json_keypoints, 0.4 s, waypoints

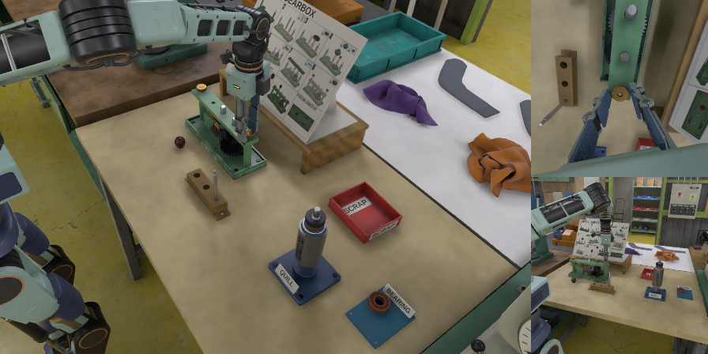R 602 -180 143, 0 0 -100, 96 29 0, 37. Base. Camera 65 -837 826, 48 52 -71, 76 -64 5
{"arm": {"points": [601.8, -179.6, 263.3, 575.1, -188.0, 143.2, 629.4, -171.3, 143.4]}, "base": [0.0, 0.0, 0.000]}

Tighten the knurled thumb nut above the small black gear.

{"arm": {"points": [601.9, -180.7, 262.7, 593.3, -207.2, 142.6, 611.3, -153.3, 142.8]}}
